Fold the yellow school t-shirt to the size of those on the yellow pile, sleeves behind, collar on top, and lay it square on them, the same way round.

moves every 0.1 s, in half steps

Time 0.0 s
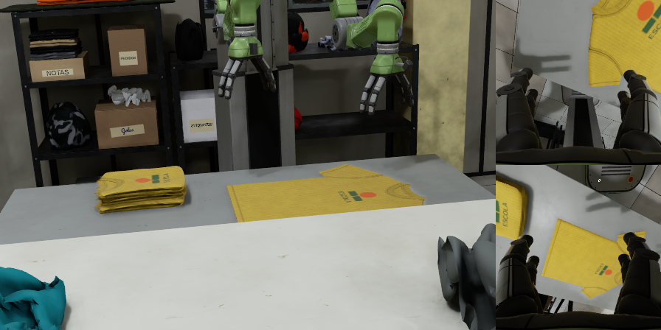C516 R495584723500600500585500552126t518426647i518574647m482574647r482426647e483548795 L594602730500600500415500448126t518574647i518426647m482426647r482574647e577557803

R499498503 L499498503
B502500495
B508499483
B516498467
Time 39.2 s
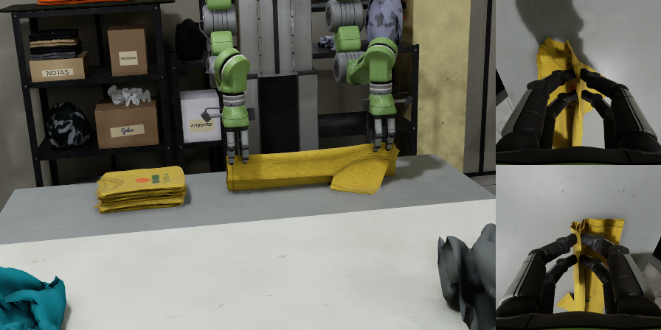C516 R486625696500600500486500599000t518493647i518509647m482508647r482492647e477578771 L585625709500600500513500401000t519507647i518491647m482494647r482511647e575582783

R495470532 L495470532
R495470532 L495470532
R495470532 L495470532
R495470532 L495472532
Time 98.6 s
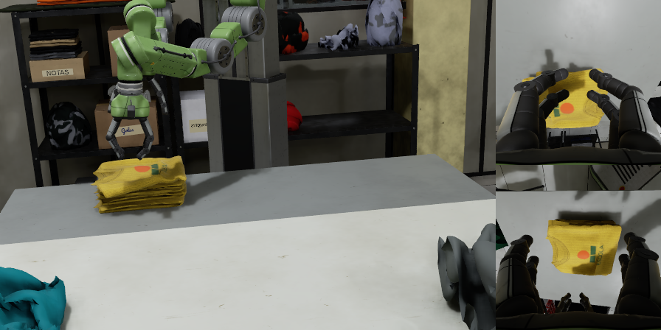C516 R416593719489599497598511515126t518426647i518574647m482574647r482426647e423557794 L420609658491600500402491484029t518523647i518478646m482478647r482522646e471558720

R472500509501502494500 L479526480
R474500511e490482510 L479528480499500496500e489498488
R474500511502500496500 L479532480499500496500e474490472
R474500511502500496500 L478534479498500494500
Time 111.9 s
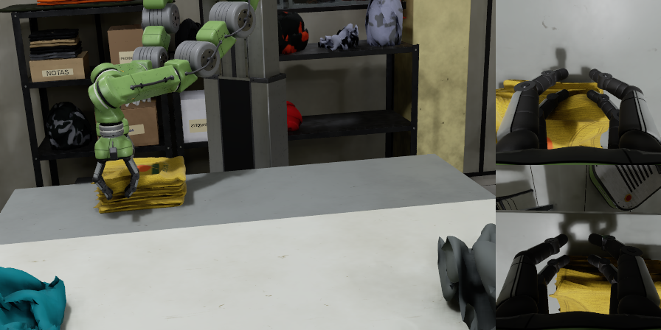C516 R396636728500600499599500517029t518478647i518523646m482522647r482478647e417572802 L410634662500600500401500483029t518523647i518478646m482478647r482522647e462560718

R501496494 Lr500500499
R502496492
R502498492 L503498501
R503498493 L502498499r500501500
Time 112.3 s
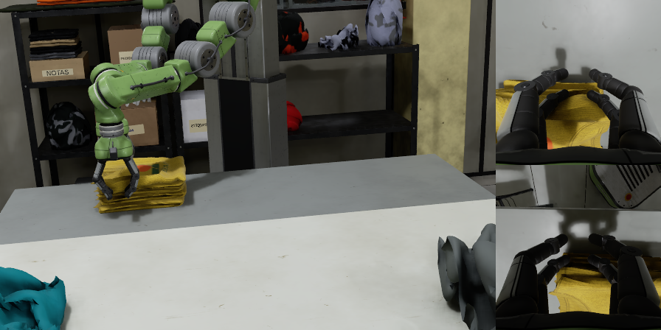C516 R396636726500600500599500517029t518478647i518523646m482522647r482478647e417572801 L410634662500600500401500483029t518523647i518478646m482478647r482522646e462560718

R503498493
R503498493
R502498492
R502498492r500500499
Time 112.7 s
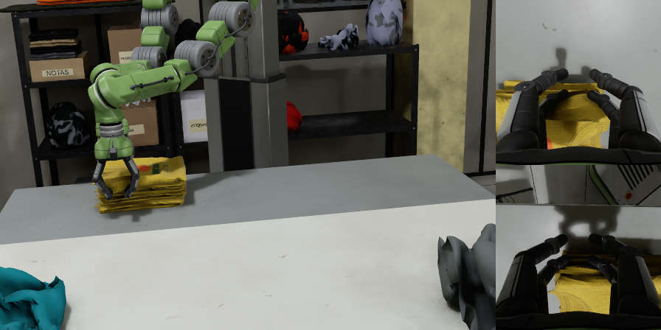C516 R397635724500600500599500517029t518478647i518523646m482522647r482477647e417572799 L410634661500600500401500483029t518523647i518478646m482478647r482522646e462560718

R503498491
R503498491 L501500502
R501498502500500500500 L501498502
R499502503r500502500 L502500503
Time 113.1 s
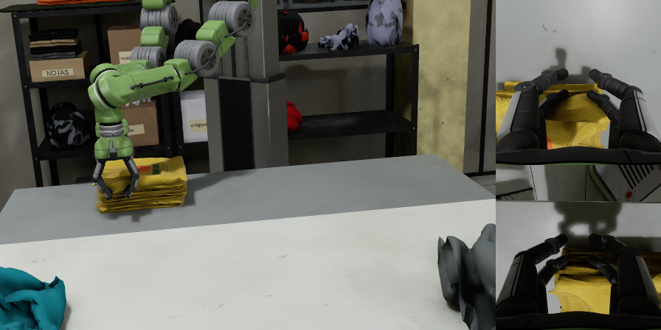C516 R397635723500600500599500516029t518478647i518523646m482522647r482476646e416571798 L410634661500600499401500483029t518523647i518478646m482478647r482522646e462559717

R501502502 Lr500501501
hold
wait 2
R501502502
R501502504 L501500502
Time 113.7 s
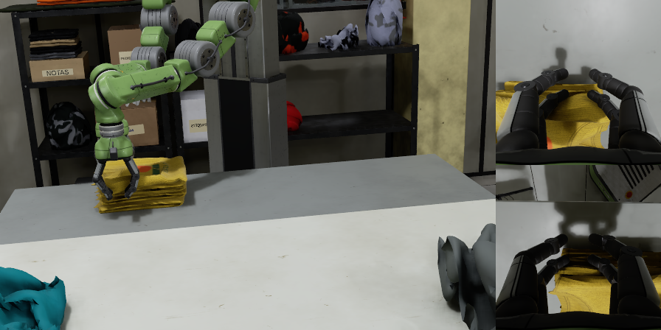C516 R397636723500600500599500516029t518478647i518523646m482522647r482477646e416572798 L410634661500600499401500483029t518523647i518478646m482478647r482523647e462559717

R500502507 L502500499501500502500
R500500510500498500500r500501501 L503498493
R498498511r500500501 L503498491
R497498514 L502496489r500499500
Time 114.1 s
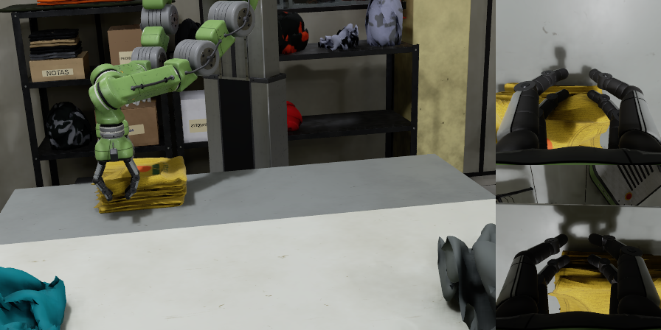C516 R396636725500600500599500517029t518478647i518523646m482522647r482478647e417572800 L410634659499600500401499483029t518523647i518478646m482478647r482523647e461558716

R497496517r500499500 L504496488
R497496517 L504496485500500500500
R499496516502500499500 L504496485
hold
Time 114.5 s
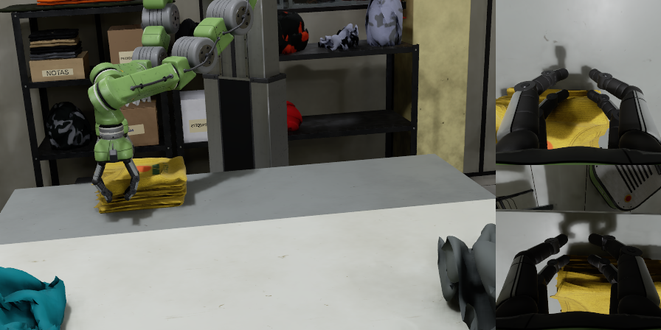C516 R396635728500600500599500517029t518478647i518523646m482522647r482477647e417572802 L411634656500600500401500483029t518523647i518478646m482478647r482522647e461556713

hold
hold
hold
R505496507t500494500i500505500m500505500r500495500 L505496497t500505500i500494501m500494500r500506500
R504492509498500501500t500489500i500511500m500511500r500489500 L506494491499500498500t500511500i500489501m500489500r500511500
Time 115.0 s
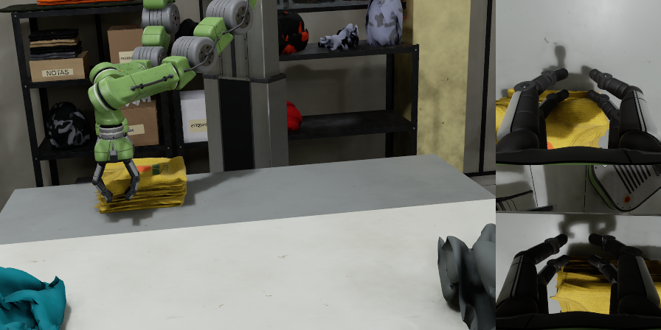C516 R396635728500600501599500517029t518477647i518523646m482523647r482477647e417572802 L411634656500600500401500483030t518523647i518477646m482477647r482522647e461556713

R506490508t500485500i500516500m500516500r500485500 L506490491t500515500i500484500m500484500r500516500
R506486505t500483500i500518500m500518500r500483500 L507486495t500517500i500483500m500483500r500518500
R508480504t500483500i500518500m500518500r500482500 L507480495t500517500i500482500m500482500r500518500
R508474504t500483500i500518500m500518499r500481499 L507476495t500517500i500482500m500482500r500518500
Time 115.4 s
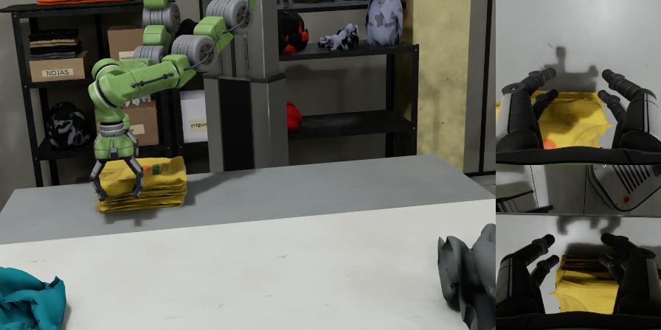C516 R397632729500600500599500517072t518456647i518543647m482543647r482457647e418572804 L412631653500600500401500483072t518544647i518457647m482457647r482543647e461555712

R507470503t500483500i500518500m500518499r500481499 L507472495t500517499i500482499m500482499r500518499
R507466503t500484500i500518499m500518499r500482499 L508470497t500515500i500482499m500482499r500518499
R508466504t500483500i500518500m500518500r500482500 L506468498t500518500i500482499m500482499r500518499
R508464504t500489500i500514500m500514500r500487500 L507466500t500515500i500486500m500486500r500514500
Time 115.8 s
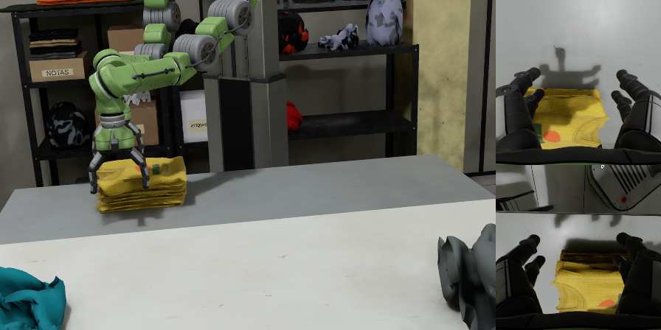C516 R399626730500600500599500517117t518433647i518567647m482567647r482433647e418570805 L413625652500600500401500483117t518566647i518434647m482434647r482566647e462555712

R509466503t500492499i500507500 L506466501t500508500
R509468503 L504468502r500502500
R508468502 L503470505
R511468502 L505468504
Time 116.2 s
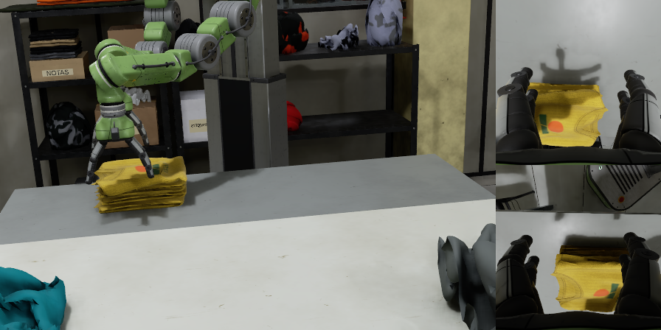C516 R400619730500600500599500517126t518425646i518574647m482574647r482426647e418568805 L414619652500600500401500483126t518575647i518426647m482426647r482574647e463554713

R513468501 L506468505
R514468500t500501501 L510468508
R513466498 L510466508
R516466499 L510466508
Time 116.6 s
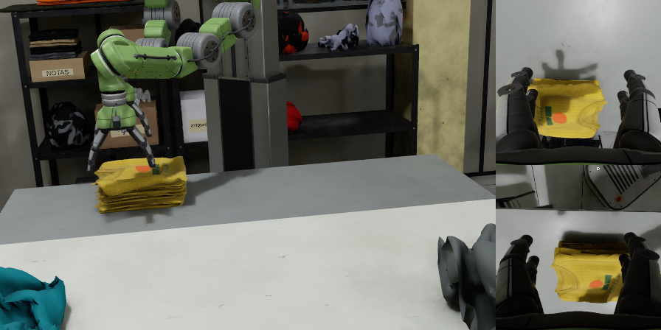C516 R403612729500600500599500517126t518426647i518574647m482574647r482426647e419565804 L416612653500600500401500483126t518574647i518426647m482426647r482574647e464554714

R518466498 L510466508
R518466498 L512466511
R518464495 L512462511
R520462494 L512462511
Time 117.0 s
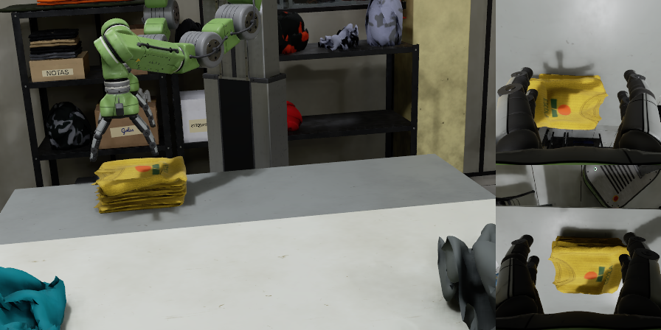C516 R407605728500600500599500517126t518426647i518574647m482574647r482426647e419562802 L418605655500600500401500483126t518574647i518426647m482426647r482574647e465553715

R521462495 L514462510
R521464495 L515462511
R521466495e503472491 L513464513e503494501
R518468495 L512466511
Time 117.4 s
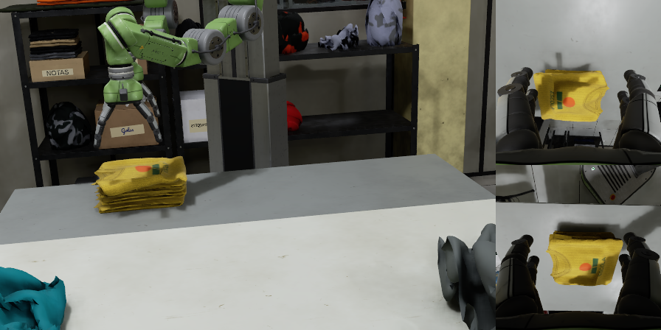C516 R411597727500600500599500517126t518426647i518574647m482574647r482426647e420557800 L421597657500600500401500483126t518574647i518426647m482426647r482574647e467552716

R517472496 L511470509
R512478497 L510476508
R509482499 L507482507
R507486500 L506486505
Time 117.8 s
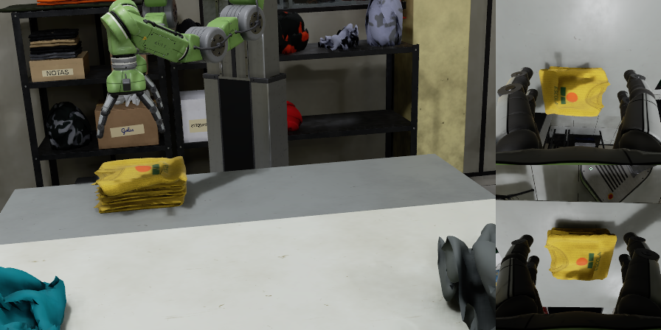C516 R414592726500600500599500517126t518426647i518574647m482574647r482426647e420554799 L423592658500600500401500483126t518574647i518426647m482426647r482574647e468550717

L503492505
hold
hold
R501498502
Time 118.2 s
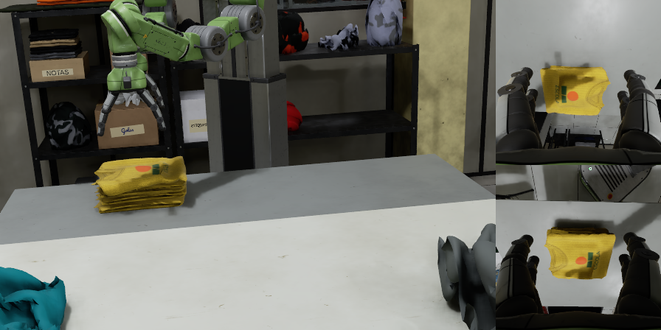C516 R414591726500600500599500517126t518426647i518574647m482574647r482426647e420553799 L423591658500600500401500483126t518574647i518426647m482426647r482574647e468550717

hold
hold
hold
hold
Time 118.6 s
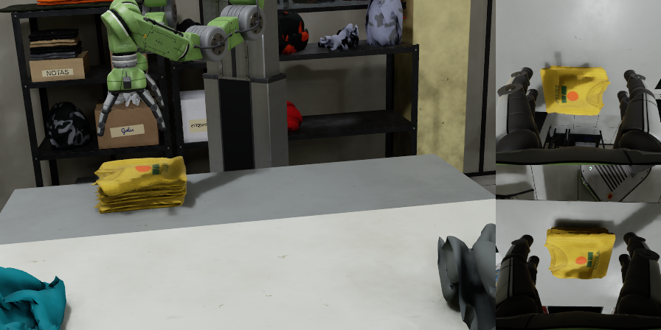C516 R414591725500600500599500517126t518426647i518574647m482574647r482426647e420553799 L423591658500600500401500483126t518574647i518426647m482426647r482574647e468550717

hold
hold
hold
hold
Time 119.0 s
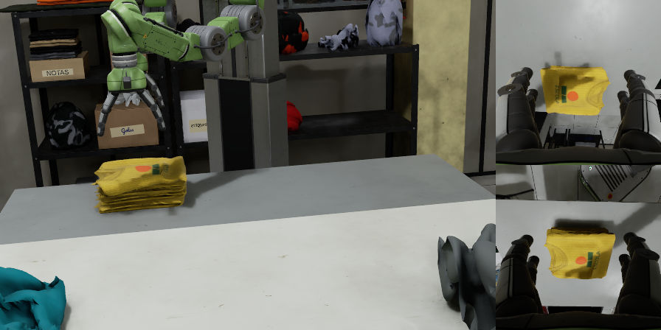C516 R414591726500600500599500517126t518426647i518574647m482574647r482426647e420553799 L423591658500600500401500483126t518574647i518426647m482426647r482574647e468550717

done
